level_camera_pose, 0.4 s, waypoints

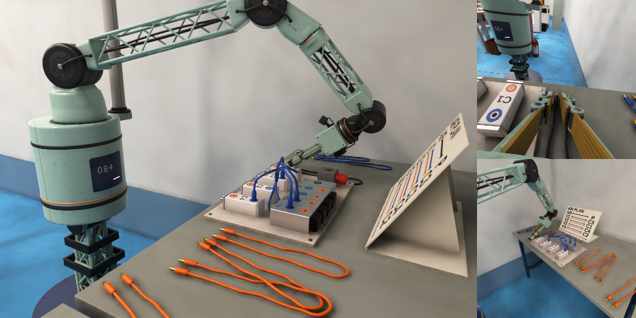R 194 380 1209, -68 60 42, 52 0 85, 22. Base. Camera 1208, 0 29 96, 100 0 0
R548595552432560542552500585022 B500500500

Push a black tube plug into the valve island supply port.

R549595552432560542552500585000
